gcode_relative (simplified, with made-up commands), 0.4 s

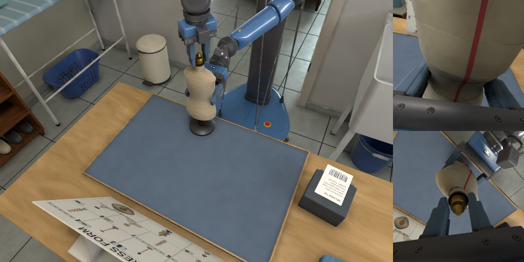R 684 7 323, -1 0 -100, -79 61 1, 33. L 686 6 169, 96 0 -27, 0 -100 0, 86. Base. Camera 1269 346 821, -53 -33 -78, -48 88 -5

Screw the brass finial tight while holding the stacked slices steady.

T1 G91 G1 X0.4 Y-0.2 Z0.1 A0.0 B0.0 C3.1 S15.8
T2 G91 G1 X0.0 Y0.0 Z0.0 A0.0 B0.0 C0.0 S83.0
